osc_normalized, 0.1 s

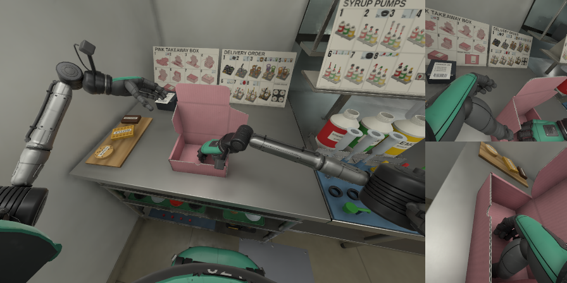R 446 70 17, 0 0 -100, 41 91 1, 60, tips 15 7 124, 21 82 125, 4 82 125, -12 85 122, -28 87 110. L 539 266 244, -10 -80 -59, -99 9 4, 91, tips 16 7 124, 21 -99 125, 4 -99 125, -12 -100 122, -28 -100 105. Base. Head 7 42. Camera 116 17 508, 68 8 -73, 12 -99 -1

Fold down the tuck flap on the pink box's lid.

[0.000, 0.000, 0.000, 0.000, 0.000, 0.000, -0.21, 0.000, 0.000, 0.000, 0.000, 0.000, 0.000, 0.000, 0.000, 0.000, 0.000, 0.000, 0.000, 0.000, 0.000, 0.000, -0.002, -0.001, 0.003, 0.000, 0.000, 0.000, -0.88, 0.000, 0.000, 0.000, 0.000, 0.000, 0.000, 0.000, 0.000, 0.000, 0.000, 0.000, 0.000, 0.000, 0.000, 0.000, 0.000, 0.000, 0.000, 0.000, 0.000]
